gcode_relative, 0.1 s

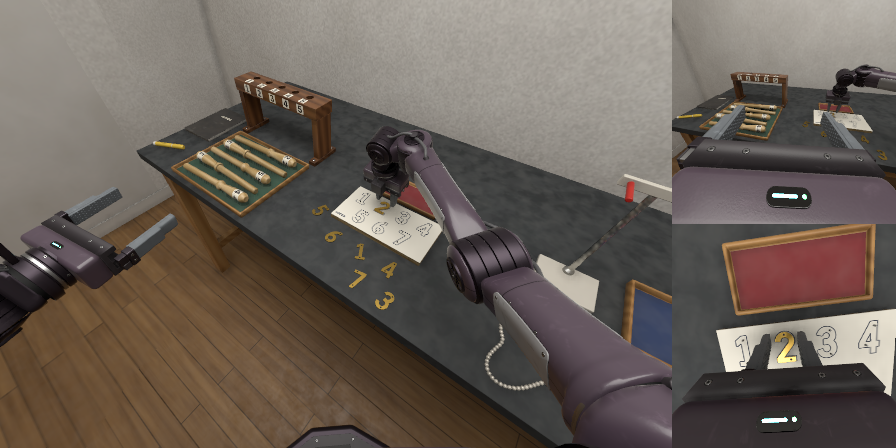R 718 -190 41, 19 -19 -96, -69 -73 0, 38. L 466 283 283, 87 -48 -7, -49 -87 -8, 110. Camera 134 -4 598, 66 -5 -75, -7 -100 0

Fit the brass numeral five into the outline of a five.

T1 G91 G1 X-0.8 Y4.1 Z5.0 A0.0 B-0.2 C2.8 S62.5
